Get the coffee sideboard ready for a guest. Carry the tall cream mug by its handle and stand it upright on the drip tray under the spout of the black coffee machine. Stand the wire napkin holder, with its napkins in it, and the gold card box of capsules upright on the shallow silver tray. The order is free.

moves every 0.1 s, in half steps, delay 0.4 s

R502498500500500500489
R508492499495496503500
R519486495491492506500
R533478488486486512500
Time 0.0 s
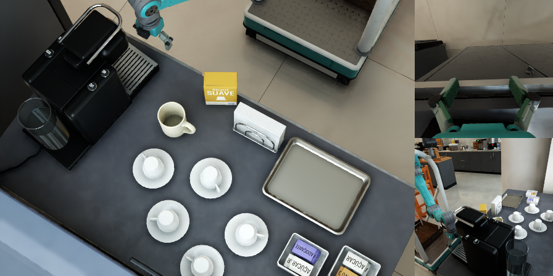C571 R439920479500600500585500448096

R546470482483480517500
R555462477482476519500
R560460472484476521500
R563458467487476524500
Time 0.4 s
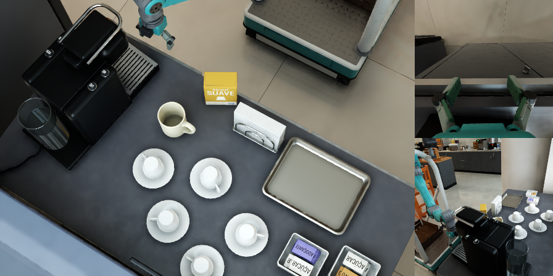C571 R442919478497600495588501452085

R566456463491474527500
R568452460495474528500
R569452456497474526500
R570452452501474527500
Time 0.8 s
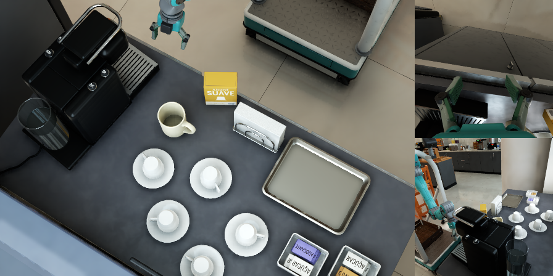C571 R455910472481596480594512469085

R571450448505476527500
R571452444509476528500
R570452440511476526500
R569452435514476525500
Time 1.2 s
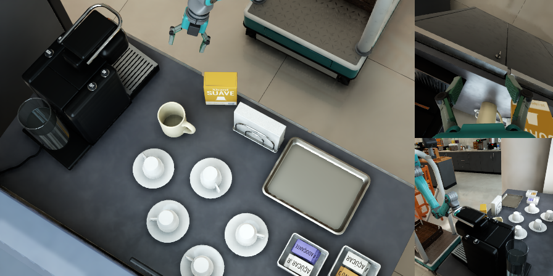C571 R468901463468591473595529485085

R569454433516478525500
R567456431520478524500
R566458427522478522500
R563458424523480520500
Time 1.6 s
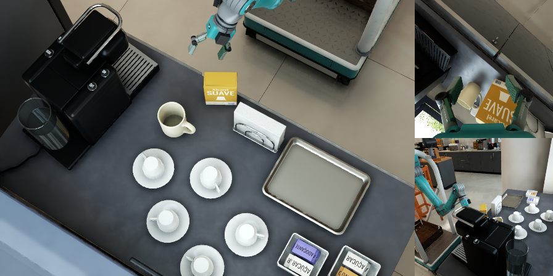C571 R483891450455585473587548505085

R561462424525482519500
R559464423528482515500
R557468423530482514500
R555472423530482512500
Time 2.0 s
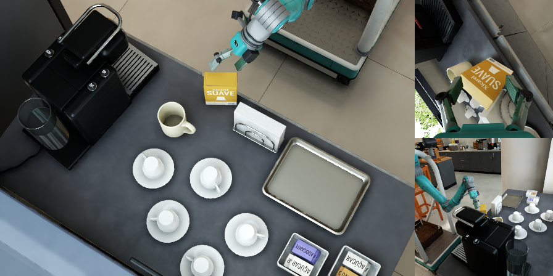C571 R499881432443579478574561530085

R552474424533484508500
R548478427534484504500
R544484429533484500500
R539490434534486494500
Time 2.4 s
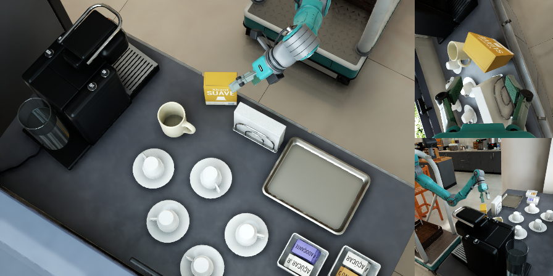C571 R510875417438577487563559550085

R535496439532488490500
R532502449531490485500
R528508458528490479500
R523512472523492474500
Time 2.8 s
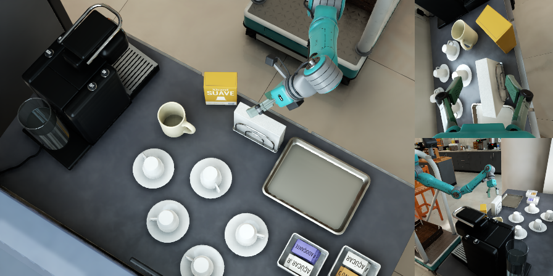C571 R521871398438578503555541573085

R519518485518494471500
R513520498513496474500
R505514505506498479500
R503510507501498484500
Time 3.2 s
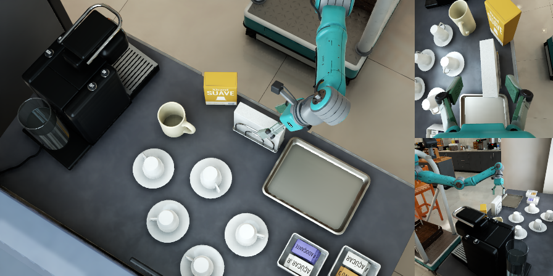C571 R527873388448584517553516583085

R503506507500500490500
R503504505499500494500
hold
hold
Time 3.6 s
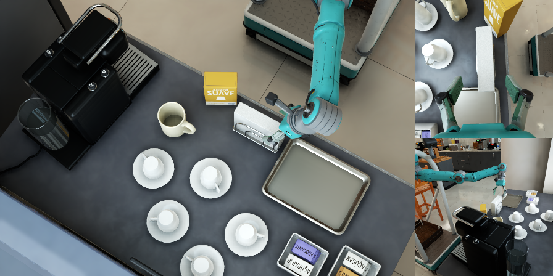C571 R529877388461590522552502585085

hold
hold
R499496504
R499494506
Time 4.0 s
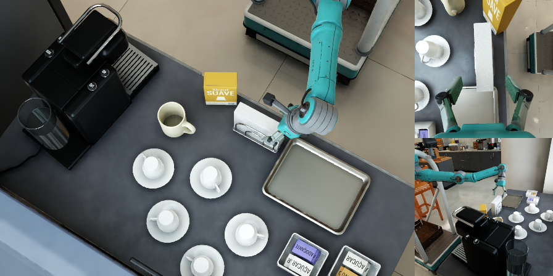C571 R530878388464591522552500585085

hold
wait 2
R494518513
R486540520
R480552519
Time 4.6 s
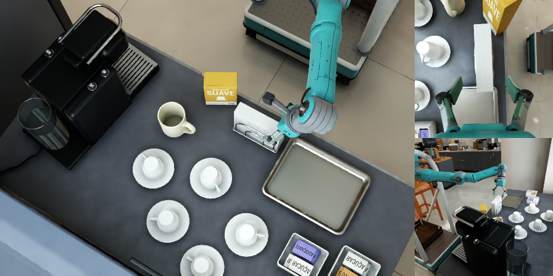C571 R530878389464591522552501585085

R479548516
R483538513
R490524510
R497510506
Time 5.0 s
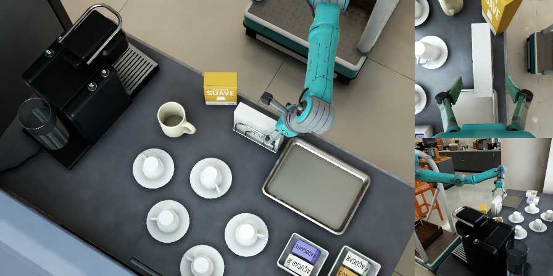C571 R528884391464591522552500585085

hold
hold
R500496502500500500460
R499496504500500500460
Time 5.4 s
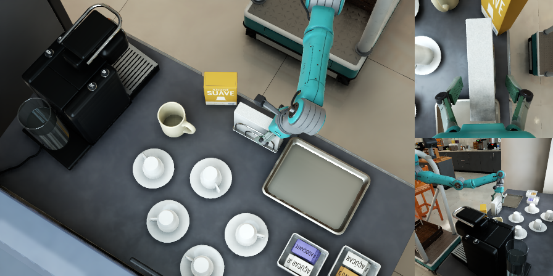C571 R525891393464591522552500585085

R499496504500500500460
hold
R502498502500500500462
hold
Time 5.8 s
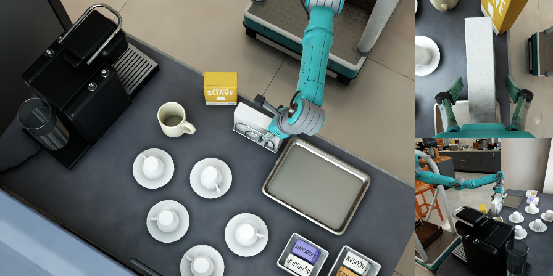C571 R525892393464591522553500585085

hold
hold
R500496502500500500492
R500484502
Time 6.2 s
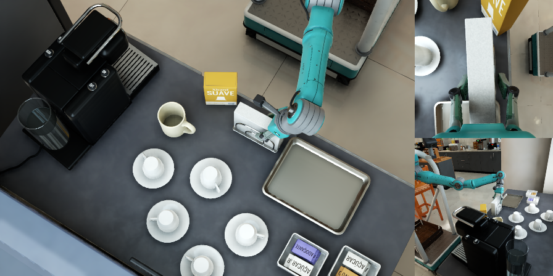C571 R525892393464591522553500585050

R499470504
R500462502
R502462502
R502466502
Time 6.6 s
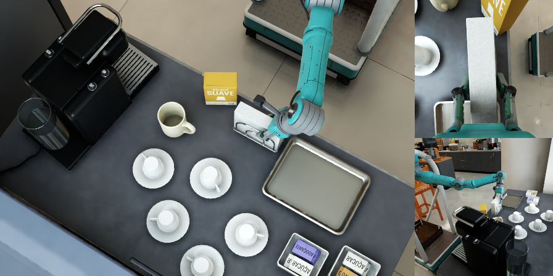C571 R525892393464591522552500585050

R499474504
R499486504
hold
hold
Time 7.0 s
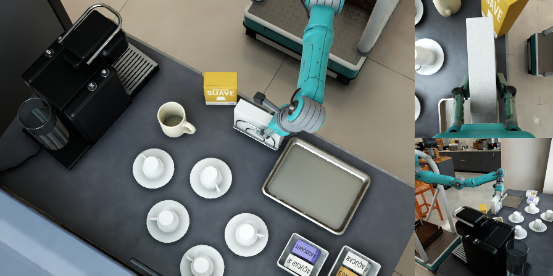C571 R525886393464591522552500585050

R511490496500492500500
R520486489500482500500
R532482481500472502500
R537482476500466502500
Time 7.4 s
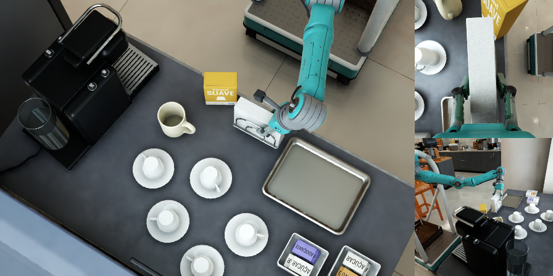C571 R524883393464591522552500585050

R540482471500462500500
R542484471500462500500
R542484471500462500500
R540488469500462500500
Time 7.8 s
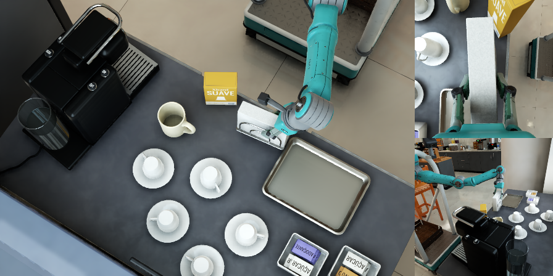C571 R530881389461591516538500592050

R540488469500462500500
R540490469500462502500
R542492469498462502500
R542496469498462500500
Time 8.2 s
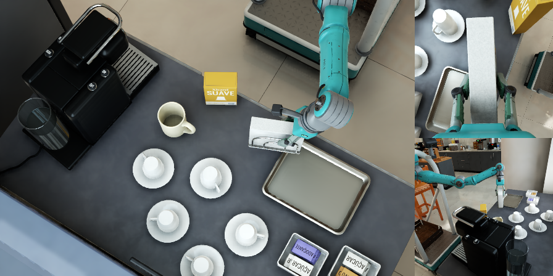C571 R537879383458591506514500599050

R540498469500462500500
R543498467500460500500
R543498467500460500500
R543500467500462500500
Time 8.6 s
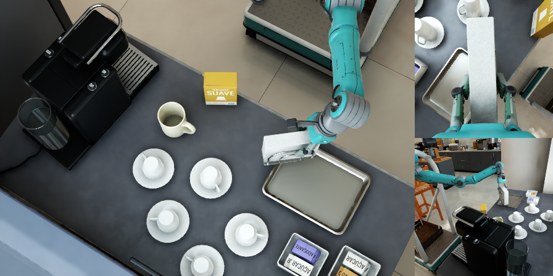C571 R547878375458590492481500598050

R543502467498462500500
R545506467498462500500
R545510467498462500500
R547512468500462500500
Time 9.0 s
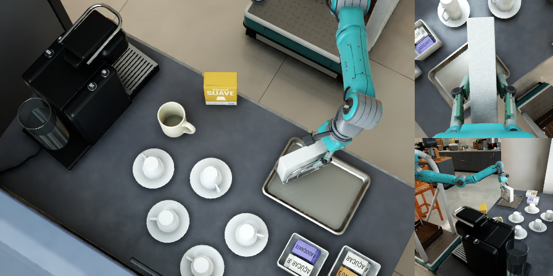C571 R556879367462591481453499588050

R544516469500464500500
R542520473498466500500
R534524480498474500500
R522526490498484500500
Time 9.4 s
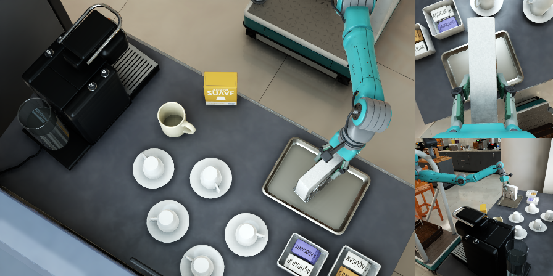C571 R566881359470591471430500571050

R509522498498492500500
R500520502500498500527
R499510504500500500500
hold
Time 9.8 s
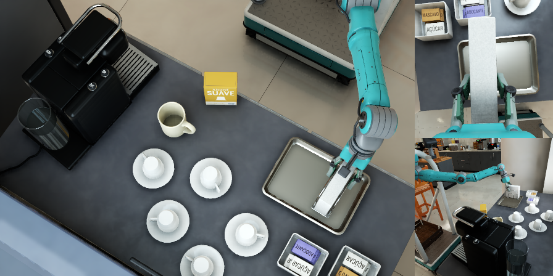C571 R575887353477591465416499554050

R499500504
hold
hold
R500496502
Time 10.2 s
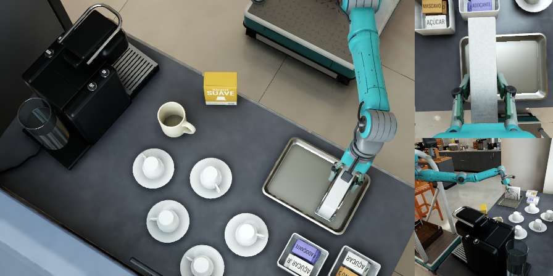C571 R575891352478591464415499552050

hold
hold
hold
R504476513
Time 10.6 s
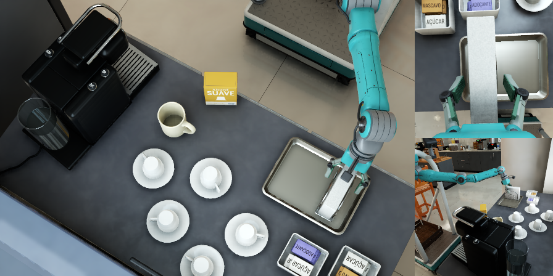C571 R575891352478591464415500552077

R510452522500500500505
R513426531500502500500
R505414540498508500500
R479420551495518503500
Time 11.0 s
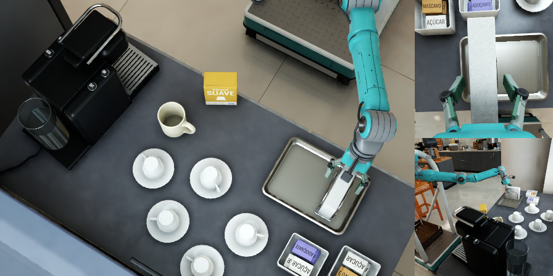C571 R575891352478591464415500552077

R448440562493528507500
R428464570493532507500
R419484575492534509500
R415496574492534509500
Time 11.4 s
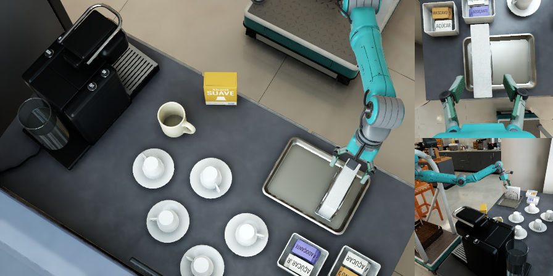C571 R577875359476590463417501556082

R415502574494532509500
R415504576496532511500
R419506579496534511500
R419508579496534511500
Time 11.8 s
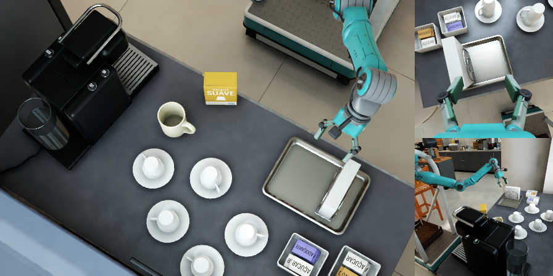C571 R561869374463586465432501573082

R419510579496534509500
R419508579496534509500
R419508579498534512500
R419510579498536512500
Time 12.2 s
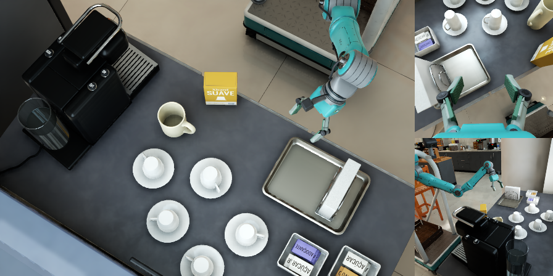C571 R544871390449581471451500587082

R421510577498536510500
R424506573500534510500
R429506566501530508500
R446504551501524506500
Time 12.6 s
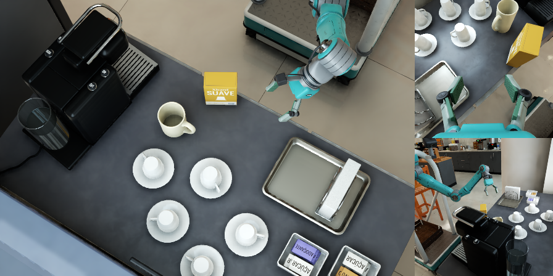C571 R526873407438576483473500596082

R461502536501518506500
R475500524501512504500
R485498518500508502500
R492496511
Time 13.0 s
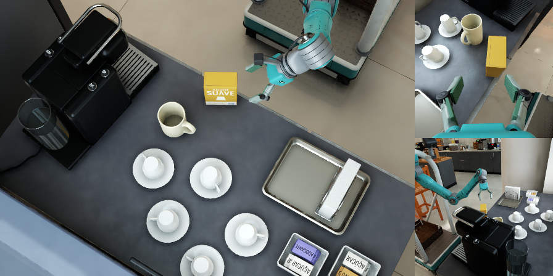C571 R511875421431573497496501600082

hold
hold
hold
hold
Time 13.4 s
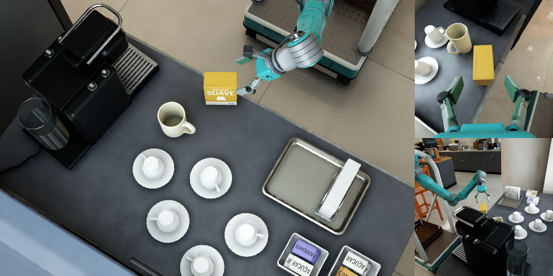C571 R506876425430571502504500600082

hold
R502498500
hold
R502498500
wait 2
R489508502
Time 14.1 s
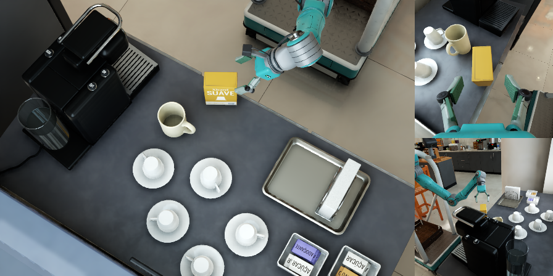C571 R506876425430571503504500600082

R477522502
R465532504
R461536503
R467534504
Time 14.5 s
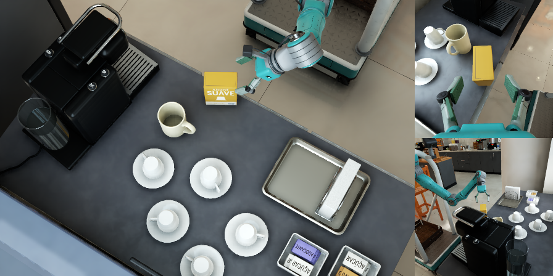C571 R505877425430571503504500600082

R475524504
R481516503
R486510501
R493504503
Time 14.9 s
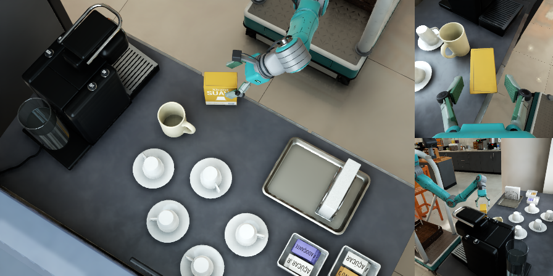C571 R498884425430571503504500600082

hold
hold
R502496500500500500460
hold
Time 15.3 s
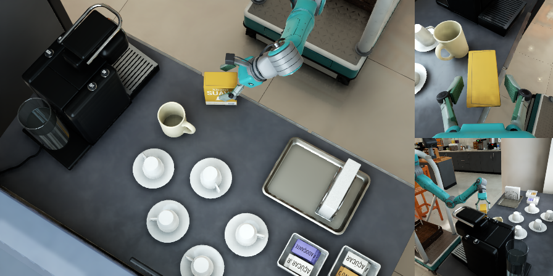C571 R494887425430571503504500600082

hold
R500498502
hold
hold
hold
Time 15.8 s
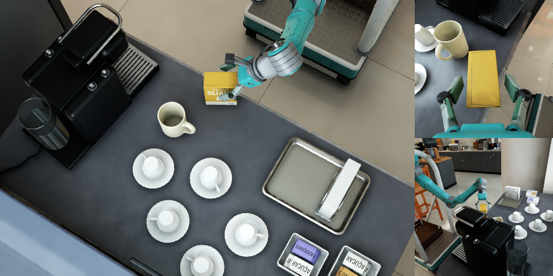C571 R494887425430571503504500600082

hold
R502496502
R502484502500500500494
R500472502
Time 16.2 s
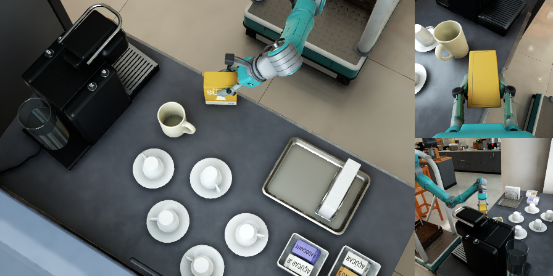C571 R494887425430571503504500600048

R500464502
R501464504
R502470502
R500478502
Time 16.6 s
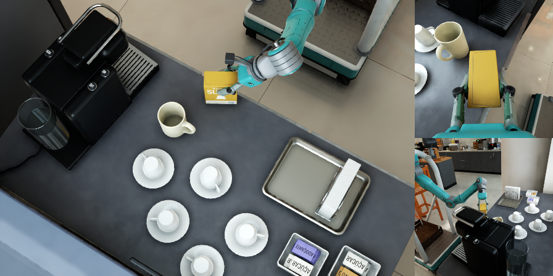C571 R494886425430571503504500600048

R500488502
hold
hold
R517492487500492502500
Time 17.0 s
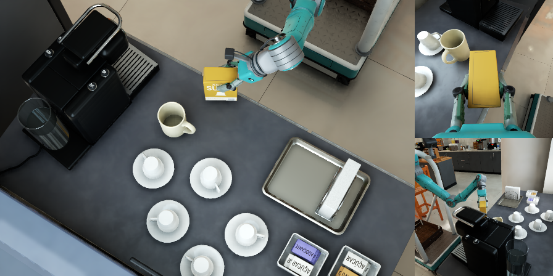C571 R494879425430571503504500600047

R534488468500484502500
R554482449500474500500
R564480437500468500500
R574478428500464500500
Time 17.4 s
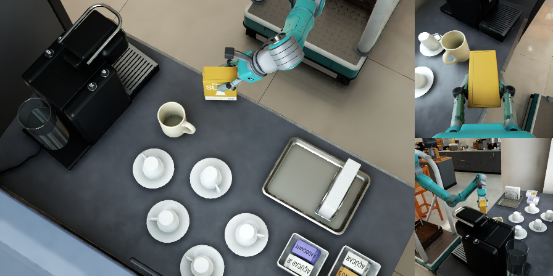C571 R496878424429571501502500600047

R577480425498462500500
R576482427498462500500
R574486426500462500500
R574488426500462500500
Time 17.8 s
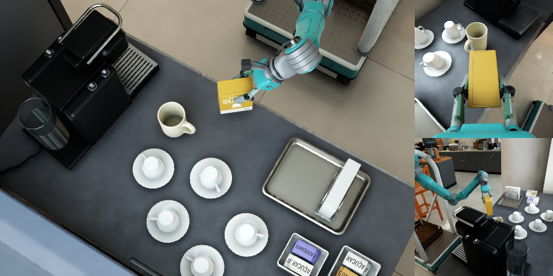C571 R507876413430571489484499599047

R572490428498462500500
R568498429498462500500
R565504433498462500500
R561510436498462500500
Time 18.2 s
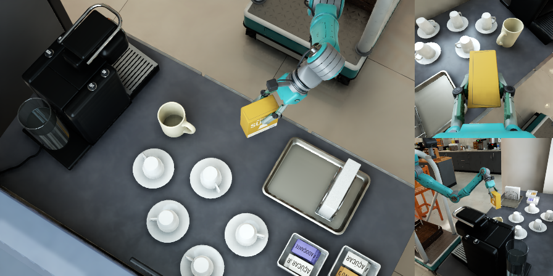C571 R523873396436571470457499590047

R554518439498462498500
R547528445498464498500
R538536456498466500500
R523538472498476500500
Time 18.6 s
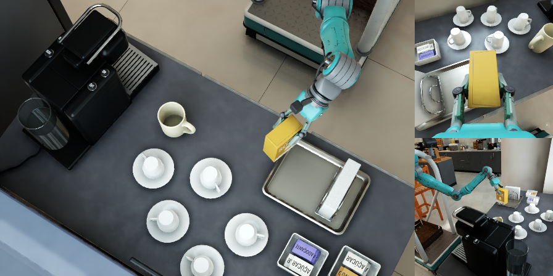C571 R538873380446571454434499575047

R511536486498486500500
R503528496
R500518502500498500526
R500508502
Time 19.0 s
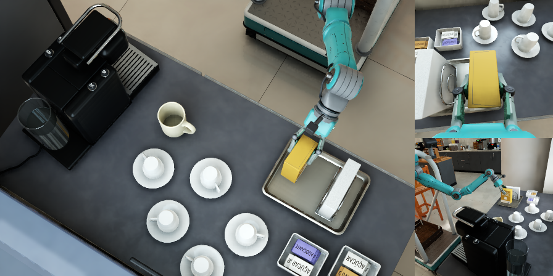C571 R547880368460571442417499556047

hold
hold
hold
hold
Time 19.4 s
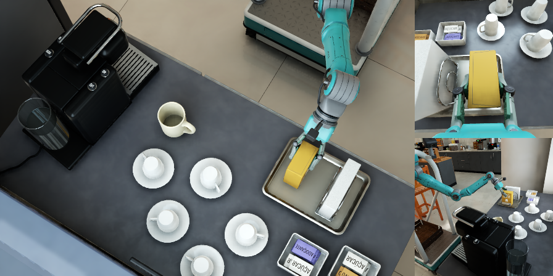C571 R548886367463571440415500552047

hold
hold
hold
hold
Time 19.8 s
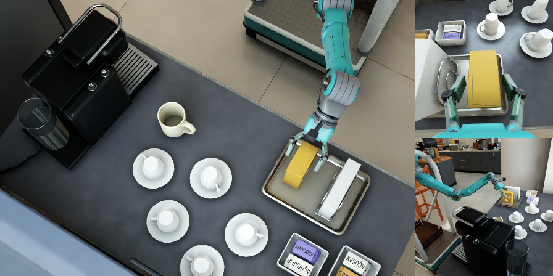C571 R548887367463571440415500552073

R499498504
hold
R497496504
hold
R500496502
hold
R501494504
R507482516
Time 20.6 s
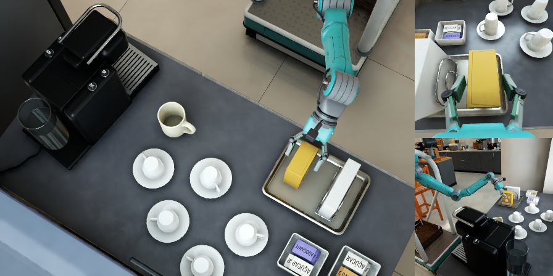C571 R548887367463571440415500552073

R515464527498500500460
R513440531493500503460
R501424531488502508460
R464432532482506511500
R429454534477506514460
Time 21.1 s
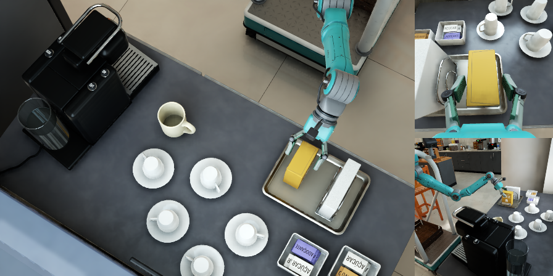C571 R549885368463571440415500552073

R409482540479506514466
R407500544479506514500
R406514546481506513500
R408524548484506511500
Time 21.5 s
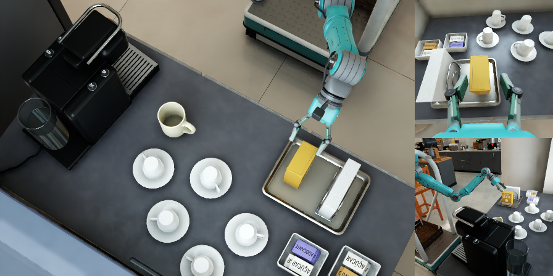C571 R547872375459563435416500554058

R412530549486506512500
R414532549486506512500
R416536548486506510500
R418540546486506510500
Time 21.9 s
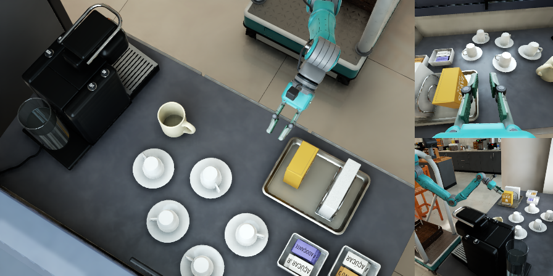C571 R525872385449547428418500557024

R420544546488504510500
R423544545488504510500
R429542542488504508500
R439540536490504508500
